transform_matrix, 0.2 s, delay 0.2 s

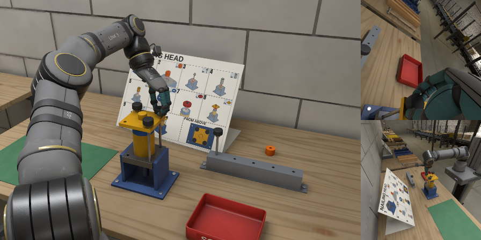R 527 79 219, 0 0 -100, -51 -86 0, 19, tips 14 23 104, 20 56 105, 6 54 105. Base. Camera -174 -268 605, 82 33 -47, 38 -93 0
matrix: 0.859 -0.512 -0.003 0.527 -0.512 -0.859 -0.002 0.079 -0.002 0.003 -1.000 0.219; gripper: 0.019; thumb: 0.014 0.023 0.104; index: 0.020 0.056 0.105; middle: 0.006 0.054 0.105
base: 0.000 0.000 0.000

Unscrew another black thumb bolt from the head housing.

matrix: 0.961 -0.277 -0.003 0.527 -0.277 -0.961 -0.002 0.079 -0.002 0.003 -1.000 0.219; gripper: 0.003; thumb: 0.017 0.055 0.089; index: 0.018 0.036 0.099; middle: 0.005 0.039 0.098
